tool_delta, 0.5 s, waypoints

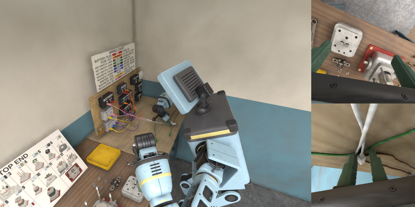R 147 850 1094, 49 82 29, -50 0 86, 23. L -25 642 426, 0 100 0, -19 0 -98, 110. Base. Camera 870, 2 52 85, 100 -4 0

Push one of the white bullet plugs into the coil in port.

R490498508500500500500 L500500500 B500500500
